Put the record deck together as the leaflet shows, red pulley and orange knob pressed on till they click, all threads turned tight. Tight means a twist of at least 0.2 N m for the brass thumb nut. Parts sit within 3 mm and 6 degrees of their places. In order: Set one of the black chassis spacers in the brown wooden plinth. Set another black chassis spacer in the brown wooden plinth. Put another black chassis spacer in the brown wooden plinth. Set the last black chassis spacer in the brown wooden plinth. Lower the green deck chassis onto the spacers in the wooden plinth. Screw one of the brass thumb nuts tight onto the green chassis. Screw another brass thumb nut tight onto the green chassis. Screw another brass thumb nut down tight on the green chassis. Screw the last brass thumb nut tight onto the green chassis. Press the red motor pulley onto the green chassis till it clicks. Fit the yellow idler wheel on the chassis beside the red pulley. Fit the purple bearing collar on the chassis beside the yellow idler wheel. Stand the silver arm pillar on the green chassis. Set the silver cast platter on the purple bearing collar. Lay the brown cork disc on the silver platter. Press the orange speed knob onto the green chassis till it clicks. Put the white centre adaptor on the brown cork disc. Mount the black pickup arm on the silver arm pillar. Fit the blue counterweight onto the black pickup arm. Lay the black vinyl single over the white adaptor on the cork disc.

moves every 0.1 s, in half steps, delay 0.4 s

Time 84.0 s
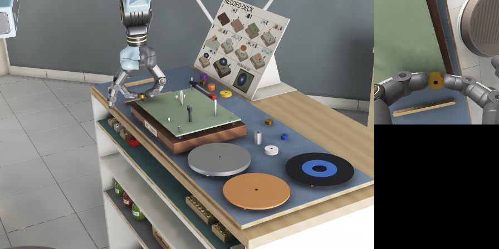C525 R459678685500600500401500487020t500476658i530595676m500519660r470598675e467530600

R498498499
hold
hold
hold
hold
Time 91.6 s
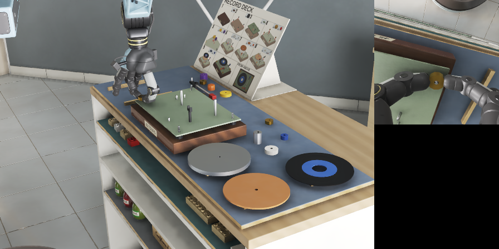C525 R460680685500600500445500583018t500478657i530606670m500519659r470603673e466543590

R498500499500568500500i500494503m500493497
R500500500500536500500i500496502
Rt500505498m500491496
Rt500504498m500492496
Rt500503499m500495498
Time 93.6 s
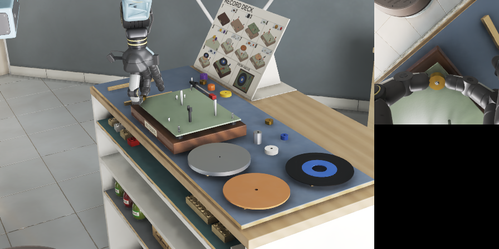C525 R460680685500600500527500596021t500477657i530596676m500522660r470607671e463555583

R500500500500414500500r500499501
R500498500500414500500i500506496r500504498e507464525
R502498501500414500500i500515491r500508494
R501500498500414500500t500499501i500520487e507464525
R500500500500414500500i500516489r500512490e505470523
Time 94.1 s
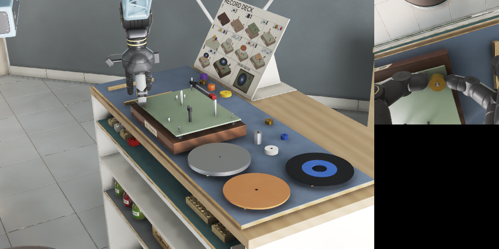C525 R459680685500600500480500598026t500475657i530597676m500524660r470608671e465550586

R500498500500414500500i500512491r500512490
R500500500500414500500r500511491e504468525
R500498500500412500500i500504497r500509492e504470525
R498500499500412500500i500503498r500505496
R500498500500432500500i500503498m500497500r500505496e502476521
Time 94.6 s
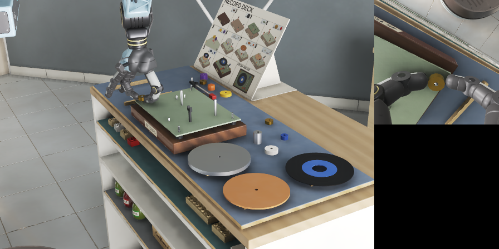C525 R459680685500600500416500555027t500474658i530617663m500524660r470614666e466540592

R499500502500466500500t500503498i500501499m500496498r500503497
R499500502500512500500t500512495i500497502m500484492r500499501
R500500500500554500500t500521489i500495505m500472483r500496504e499518484
R497500500500580500500t500523486i500493505m500471480r500493505e497530473
R497498500500588500500t500520488i500493505m500473483r500492507e495536472
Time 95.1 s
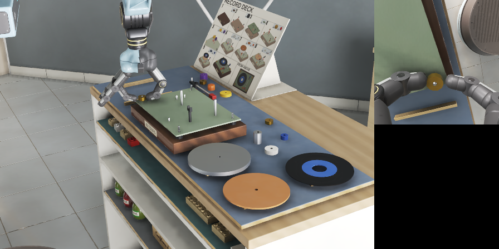C525 R459680684500600500401500488026t500473658i530624657m500523660r470623659e467532599

R499498502500590500500t500519489i500492506m500474485r500492506
R499498502500590500500t500516492i500492505m500477488r500492505e495534477
R501498506500588500500t500513494i500492505m500481491r500492505e496534475
R504498505500588500500t500510496i500494504m500486494r500492505e494538474
R505498503500590500500t500507497i500493504m500489495r500492505
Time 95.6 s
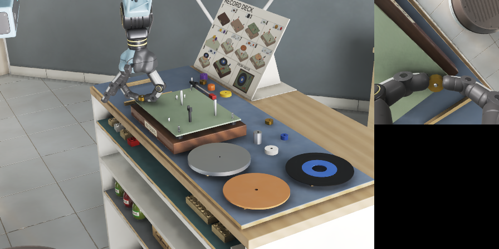C525 R459680684500600500409500541016t500478656i530613666m500518657r470614666e467537595

R505500503498590499500t500505498m500492497e495536477
R504500501498590499500t500503499i500499500m500496499r500499500
R506500499500588500500t500500499i500504498m500499500r500504497e490542473
R506500499500584500500r500505497
R505500496500554500500t500499499m500499499
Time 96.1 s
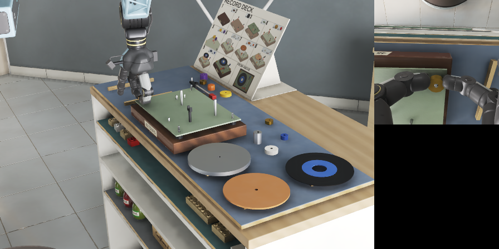C525 R459680685500600500465500594017t500478657i530602673m500519658r470601674e465546588

R504500498500516500500t500499500
R504502498500470500500t500498500m500499499e502490504
R502502497500436500500t500497500m500500499e505476513
R502500497500418500500t500496500e507468522
R500500497500412500500t500498500m500500499
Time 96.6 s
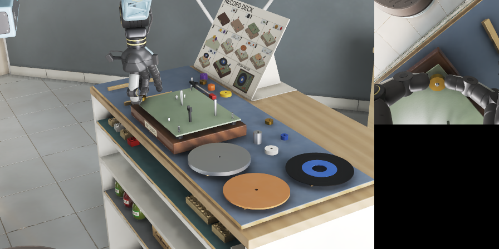C525 R459680685500600500526500597021t500477657i530605672m500522659r470605672e464554583

R500498500500412500500e508460523
R500498500500414500500e507466525
R501500498500414500500e505468523
R500500500500414500500i500507495m500500501r500507495e505468523
R500498500500414500500t500500501i500511492r500511492
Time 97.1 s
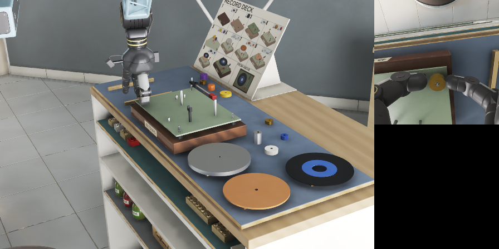C525 R459680685500600500464500593026t500474657i530605672m500523659r470605671e465547587

R500498500500414500500i500512491m500501502r500514490e505468528
R500500500500414500500i500512491m500501501r500511492e504472525
R500500500500414500500i500509493r500508494e504474522
R500500500500432500500t500501500i500506495m500497500r500506495
R499500502500466500500t500503499i500502498m500496499r500503498
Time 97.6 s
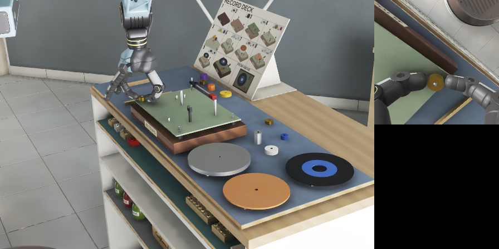C525 R459680685500600500409500541026t500474657i530613666m500523659r470613666e467538594

R499500502500510500500t500511495i500498502m500484492r500497502
R500498500500552500500t500520490i500493506m500473483r500494505e497520483
R498500499500578500500t500522487i500493506m500471480r500491507
R498498499500588500500t500517490i500492506m500476485r500493505e495532469
R498498499500588500500t500516492i500492506m500478488r500495503
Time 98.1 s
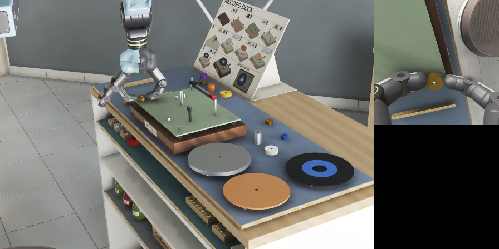C525 R459680685500600500401500488023t500474658i530623658m500520659r470625657e468532599

R498498499500588500500t500514494i500492506m500481491r500499501e494534471
R498498499500588500500t500512495i500492505m500484493r500501499e492538473
R500498497500588500500t500509496m500487494
R500500497500588500500t500507497m500491496e492532473
R500500497498588499500t500505498i500495503m500493497e492540473
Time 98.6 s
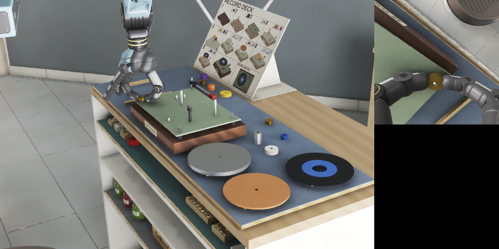C525 R459680685500600500417500555017t500477657i530613667m500518658r470606672e467538594

R500500497500588500500t500503498i500494503m500495498
R500500497500586500500m500495498e490540476
R500500497500582500500i500496502m500494498
R500502497500552500500t500504498i500496501m500491496
R500500497498520499500t500506497i500497501m500487494
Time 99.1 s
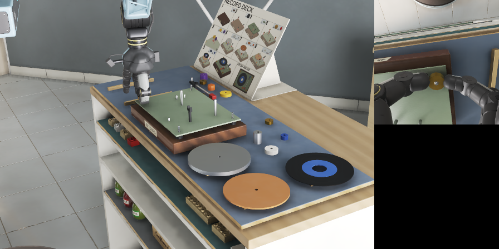C525 R459680685500600500473500596019t500478658i530605672m500520659r470602674e465548587

Rt500507497i500497501m500485493
R500500497500500500500m500485493
Rt500505498m500489495r500505497
Rt500502499i500501500m500496498r500502499
Rt500499500m500500501r500499500
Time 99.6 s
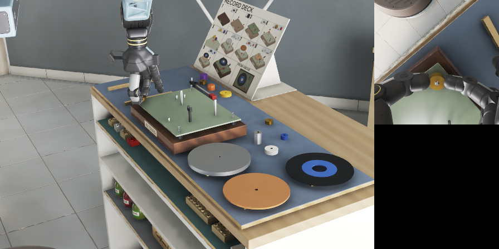C525 R459680685500600500527500596019t500478657i530596675m500520659r470602674e464554583

Rm500501500r500498501
R500500497500494500500t500499500e498504496
R498502499500466500500t500498500m500500499r500497502e502490504
R498500499500434500500t500497500i500505497m500501500r500502499e507470515
R500500500500416500500r500504497e509460521
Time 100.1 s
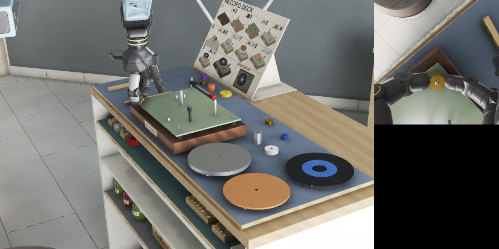C525 R459680685500600500527500596021t500478657i530597676m500522660r470602674e464554583

R500500500500412500500r500505497e508462523
R501500498500412500500e507464525
R500498500500414500500i500510494r500509494
R500498500500414500500i500516490r500509493e507462525
R499500502500414500500t500499501i500517489r500507495e505472523
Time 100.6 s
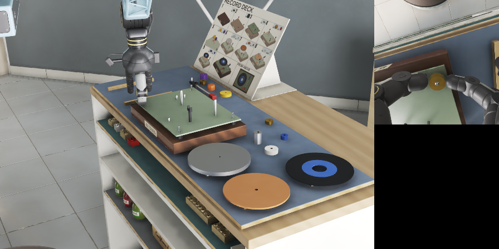C525 R459680685500600500480500598026t500475657i530601673m500524660r470604673e465549586

R500500500500414500500i500512491r500511491
R500500500500414500500i500507494r500511491e504468525
R500498500500414500500
R498500499500414500500r500505496e504472525
R500498500500432500500i500502498m500497501r500507494
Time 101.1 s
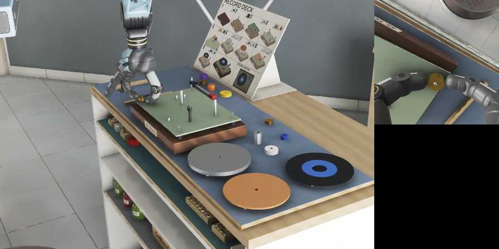C525 R459680685500600500421500561026t500474657i530616664m500524660r470611668e466540592

R500500500500466500500t500503499i500501499m500497499r500505495
R500500500500510500500t500511495i500496503m500484492r500501499e499506494
R500500500500552500500t500520489i500494505m500473482r500495504e497522483
R499500502500580500500t500522487i500492506m500471480r500492506e497530473
R499498502500588500500t500519489i500492506m500474483r500492506
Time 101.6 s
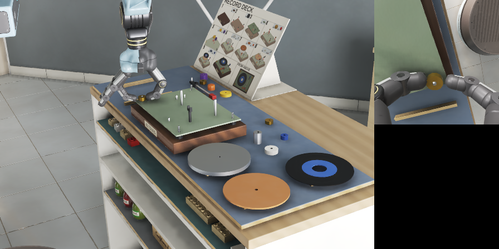C525 R459680684500600500401500488026t500473658i530624658m500523660r470622659e467532599

R499496502500588500500t500519490i500492506m500474485r500492506e495530472
R500496503500588500500t500517492i500492505m500476488r500492505e494536471
R500498503500588500500t500514493i500492505m500479490r500492505
R502498501500588500500t500511494i500492505m500482491r500492505e493536475
R502498501500588500500t500509496i500492504m500486494r500492505
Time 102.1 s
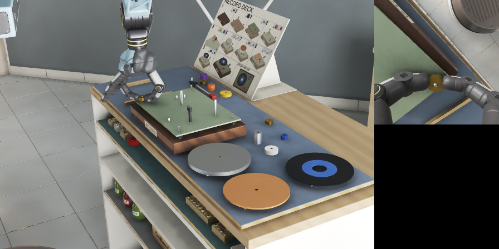C525 R459680684500600500409500542017t500478656i530614665m500518657r470615665e467537595

R503500500500588500500t500506497i500492504m500489495r500492505e493536475
R503500500498586499500t500503499i500499501m500494498r500498501e493540475
R501500498498586499500t500500499i500505498m500499500r500505497
R502500497500582500500e490534476
R502500497500554500500t500499499i500503498m500499499
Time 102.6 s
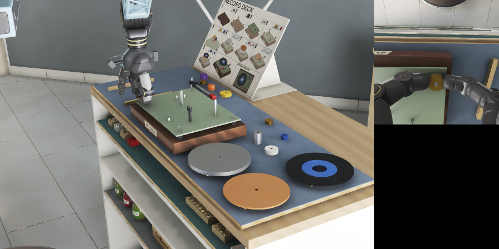C525 R459680685500600500466499594018t500478657i530602672m500520659r470603673e465545588

R501502498500514500500t500499500m500499499
R498502499500468500500t500498500e503488507
R500500497500432500500t500497500m500500499e505472513
R500498497500416500500e506468519
R501498498500412500500
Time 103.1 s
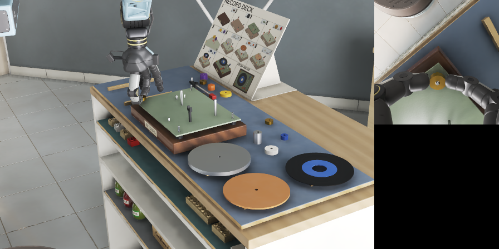C525 R459680685500600500527500596022t500477657i530605671m500523660r470606671e464554583

R500500500500414500500e507466525
R500498500500414500500
R498500499500414500500i500504498r500503498e506468526
R500500500500412500500i500509494m500500501r500509494
R500500500500414500500t500500501i500509494r500509494e506470526
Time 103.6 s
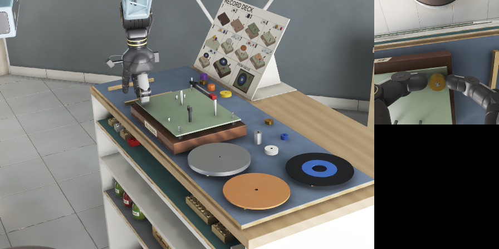C525 R459680685500600500464500593026t500474657i530606670m500523659r470606670e465547587

R500498500500414500500i500508495r500508494e504472525
R500500500500414500500t500500501i500505497
R500500500500414500500e504470530
R502498501500432500500i500507494m500497500r500508494
R500500500500466500500t500504499i500506495m500496499r500507495
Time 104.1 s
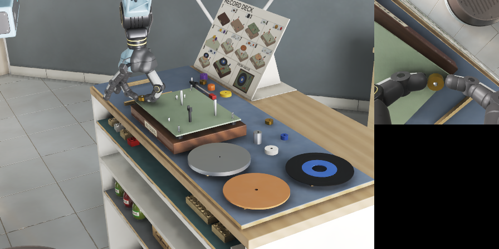C525 R459680685500600500409500541026t500474657i530614665m500523660r470614665e467538594

R500500500500510500500t500512495i500500499m500483492r500500501e500506493
R499500502500554500500t500520489i500492506m500473482r500494505e498524479
R497500500500580500500t500520489m500474483r500492507
R497498500500588500500t500519490i500492506m500475485r500492506e496532475
R499496502500588500500t500516492i500492505m500478488r500492506
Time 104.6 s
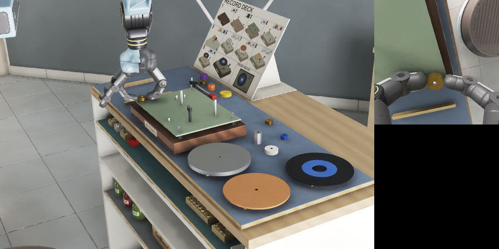C525 R460680685500600500401500488023t500474658i530622659m500520659r470624658e468531600

R501498506500588500500t500513494i500492505m500481491r500492506e495538472
R501498506500588500500t500510495i500492505m500485493r500492505
R504498505500590500500t500507497i500492505m500490496r500495503e494536474
R505500503500590500500t500505498i500492504m500493497
R504500501498590499500t500503498i500492504m500495498r500496502e494536474
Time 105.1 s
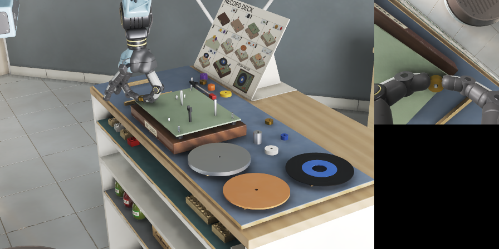C525 R459680684500600500416500555016t500479657i530610668m500518658r470612667e467538593

R504500501498588499500t500502499i500493504m500496499
R504500501500588500500t500501499i500497502m500497499e490544476
R506500499500584500500i500501500r500498501
R505500496500554500500i500503499
R505500496500522500500t500502499i500502499m500493498r500498501
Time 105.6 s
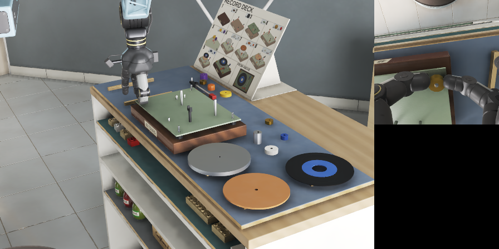C525 R459680685500600500480500598018t500478658i530598674m500520659r470604672e465547587

Rt500505498m500488495
Rt500507497i500499500m500485493r500498501
R501500498500500500500i500498501r500497501
Ri500497501
R501500498r500497501
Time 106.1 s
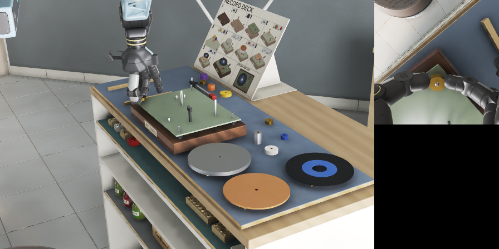C525 R459680685500600500527500596020t500478657i530599675m500521659r470601674e464554583

Rr500497501
R500500500500500500500
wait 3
R501500498
R502500497500502500500t500503498m500493497
R506500495t500499500m500499500
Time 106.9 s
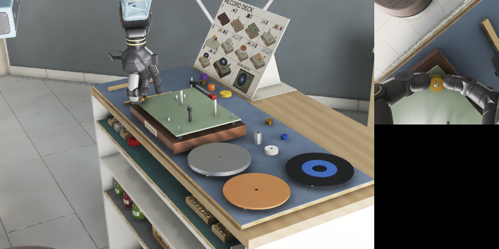C525 R459680685500600500526500596017t500479657i530595676m500519659r470595676e464554584

R506500495500502500500m500501500
R503502495500496500500t500499500
R502502497500466500500t500499500e503486510
R501500498500434500500t500498500m500500499e506474519
R501500498500416500500t500497500m500500499
R500500500500412500500t500497500e508462523
R500498500500414500500t500499500e507466522
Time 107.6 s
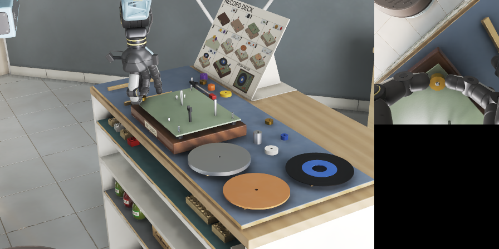C525 R459680685500600500527500596022t500478657i530595676m500522660r470595676e464553583

R500500500500414500500
R501500498500414500500i500510495r500510495e505464523
R500498500500414500500t500499501i500514492m500500501r500514492e504470525
R498500499500414500500i500520488r500517490e504472525
R500500500500412500500i500518488m500501501r500515491e505470528
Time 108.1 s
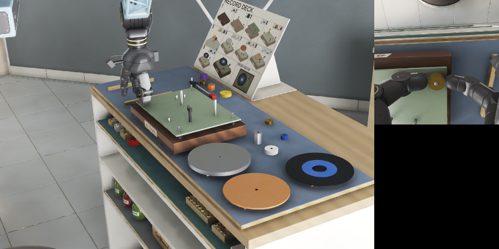C525 R459680685500600500458500591025t500475657i530595676m500523659r470595676e466545589

R500498500500412500500i500514491r500511492
R500500500500414500500r500509493e504470530
R500498500500434500500t500501500i500505496m500497500r500508493
R499500502500466500500t500504498i500502498m500496498r500505496
R500500500500510500500t500512495i500497503m500483492r500497502e500508497
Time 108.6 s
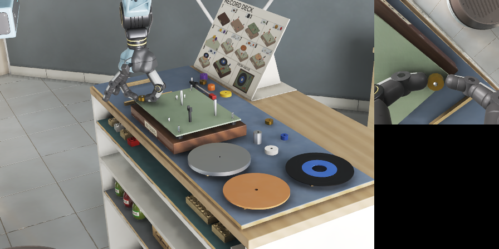C525 R459680684500600500406500533026t500474658i530615664m500523660r470614666e467536595

R500500500500552500500t500520489i500493506m500472482r500493506e498524479
R498498499500580500500t500522487i500492506m500471480r500492506
R498498499500588500500t500518490i500492506m500475485r500492506e496534475
R498498499500590500500t500518491i500492506m500476486r500492506
R498498499500590500500t500515492i500492505m500478488r500492505e494536471
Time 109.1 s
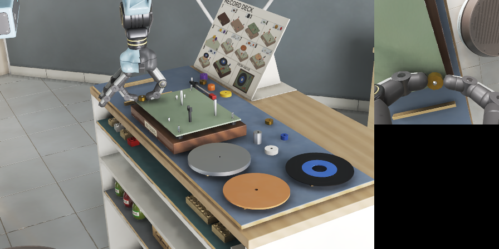C525 R460680685500600500400500491020t500476657i530623658m500518658r470623658e467531600

R498500499498590499500t500513493i500492505m500481490r500492505
R498500499498588499500t500510495i500492505m500485493r500492505e495534469
R498500499500588500500t500508496i500492505m500488494r500492505
R500500497500588500500t500507497i500493504m500490496r500492504e492536473
R500500497498590499500t500503499i500499500m500494498r500498501e492538473
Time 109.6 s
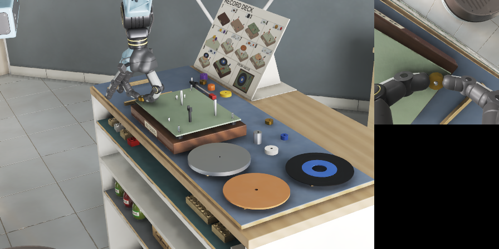C525 R460680685499600500421499562018t500478657i530610668m500519658r470610668e466539593

R500500497498590499500t500499500i500505497m500499500r500505497
R498500499501584498500e490536476
R500500497501554498500m500499499
R500502497500516500500t500499499m500499499
R501500498500468500500t500498500m500499499e501492508
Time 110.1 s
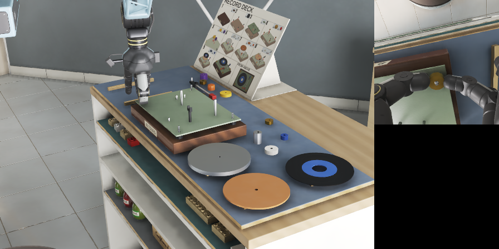C525 R459680685499600500480500598019t500478657i530600675m500520659r470599674e465548587

R501500498500434500500t500497500m500500499
R500500497500416500500e507468522
R500500497500414500500
R498500499500414500500e507468525
R500498500500412500500
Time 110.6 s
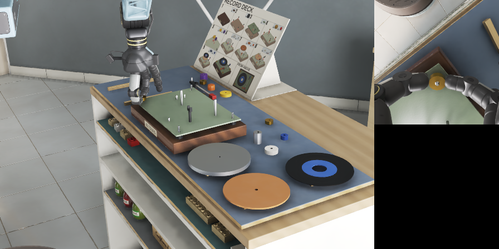C525 R459680685500600500518500598023t500476657i530605671m500522659r470605671e464552584

R500500500500412500500e506470526
R502500501500414500500i500509494m500500501r500509495
R500500500500414500500i500511493r500511493e504472525
R500498500500414500500i500513491m500501501r500512491
R498498499500414500500i500510492r500510492e503472527
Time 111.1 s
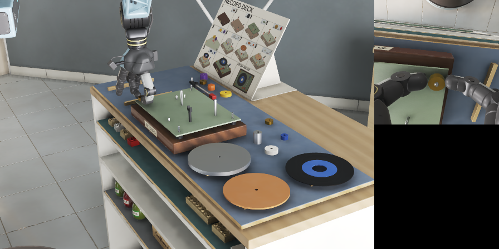C525 R459680685500600500444500583026t500474657i530605671m500523658r470605671e466542590

R500498500500414500500e503472527
R500500500500432500500i500505495m500497501r500506495
R500500500500466500500t500503499m500496499r500503498
R500500500500510500500t500512495i500502498m500484492r500497503e500506497
R500500500500554500500t500520490i500499501m500473482r500493506e498522482
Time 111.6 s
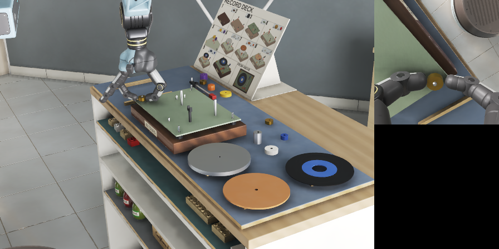C525 R459680685500600500402500518027t500473657i530619662m500523659r470618662e467534597

R500500500500580500500i500495504m500475484r500493506e497530473
R498498499500588500500i500494505r500492506e495532472
R497498500500586500500t500517492i500493505m500475486r500492506
R498498499500586500500t500515493i500494504m500478488r500492506e494534474
R498498499500588500500t500513494m500481490r500492505
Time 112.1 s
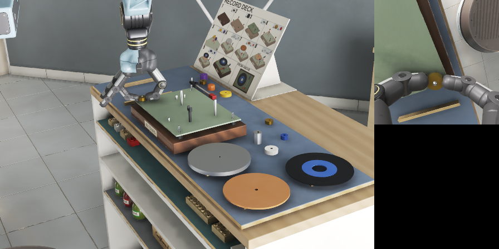C525 R459680685500600500400500504018t500477657i530618663m500518658r470620661e467533598

R498498499500588500500t500510495m500484492r500495503e494534471
R498500499500588500500t500508497i500502498m500487494e494534471
R500500500500586500500t500506497m500489495r500496502e492538473
R501500498500586500500t500505498m500491496r500495503
R500500497500588500500t500504499m500492497r500495503e490540473
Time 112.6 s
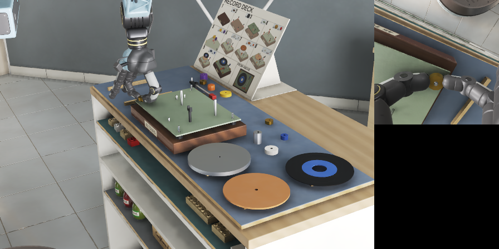C525 R459680685500600500432500574018t500478657i530606672m500519659r470609670e466541592

R500500497500582500500m500492497r500496502
R500502497500552500500r500498501
Rt500503498
Rm500491496r500499500
Rt500503498m500489495
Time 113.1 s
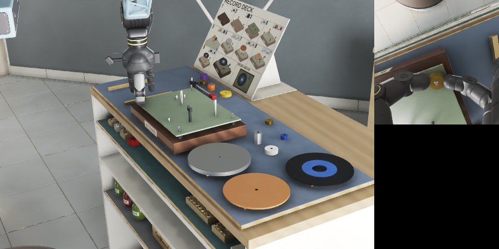C525 R459680685500600500505500600019t500478657i530602674m500520659r470602674e464550585

R500500500500500500500t500505498m500488494r500498500
Rr500497501
Rm500488495r500497501
hold
R500500500
hold
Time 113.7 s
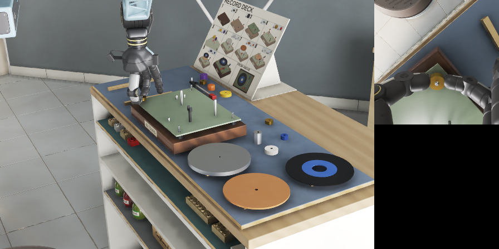C525 R459680685499600500528500596019t500478657i530602674m500521659r470598675e464553584

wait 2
Ri500506497m500489495
R500500497t500502499i500503498m500495498
R501500496t500499500i500499500m500499500
Ri500496503m500501500
R500500497500494500500t500499500i500495503
R500502497500464500500t500499500
R501502498500432500500t500497500i500501500m500500499r500504498e506474516
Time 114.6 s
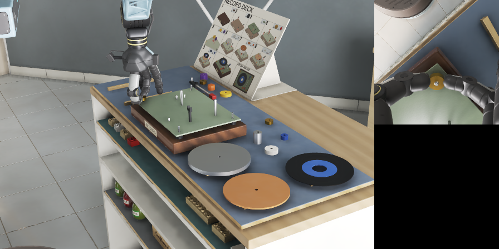C525 R459680685499600500528500596019t500478657i530605672m500521659r470595676e464553584

R500500500500416500500i500504498r500505497
R498498499500414500500i500505497r500505498e507466522
R500498500500414500500i500504497
R500500500500414500500i500506496r500505497e507468522
R500500500500414500500i500508495m500500501r500513492
